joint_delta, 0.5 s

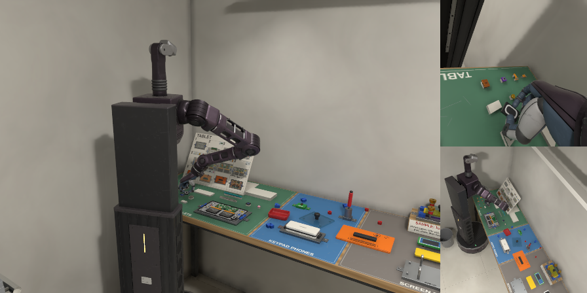R joints 45 47 -101 118 53 -34 -23, 247 -43 35, 0 0 -100, -13 99 0, 8, tips 15 24 91, 15 52 92, 5 37 55, -8 34 50, -18 34 45. Torso joints 788. Base. Camera -1351 -612 754, 94 23 -27, 24 -97 1

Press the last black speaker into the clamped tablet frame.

R268723584582246629651492t500507497i501493497m500501498r500501498l500501498 B500500500
